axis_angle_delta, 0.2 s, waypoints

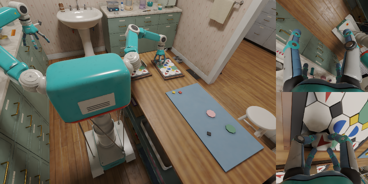R 277 -658 40, -27 4 -96, -84 47 26, 43, tips 0 -28 123, 29 0 123, 0 29 123, -30 0 123. L 499 283 273, 0 0 -100, 0 -100 0, 126, tips 0 73 123, 73 0 123, 0 -73 123, -73 0 123. Base. Camera -598 10 768, 60 -32 -74, -41 -91 6

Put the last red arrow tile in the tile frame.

right position: 0.0 0.0 0.2; rotation: 0.97 -0.16 -0.17 0.2; gripper: 2.9; thumb: 0.0 1.6 -0.7; index: -2.5 0.0 -1.1; middle: 0.0 -2.4 -1.1; ring: 2.5 0.0 -1.1
left position: 0.0 0.0 0.0; rotation: 0.46 -0.89 -0.02 0.1
base: 0.0 0.0 0.0
